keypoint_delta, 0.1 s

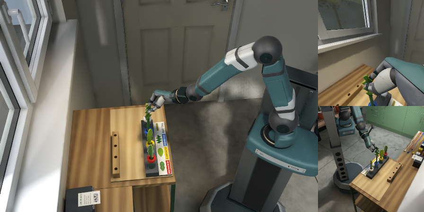R -49 1111 1035, -65 68 -35, -47 0 88, 0, tips 15 37 124, 17 50 125, 6 43 66. Base. Camera 1358, 0 72 69, 100 0 0

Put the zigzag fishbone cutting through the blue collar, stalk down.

R500483500500499498500499498t500505498i501494498m500501498 B500500500
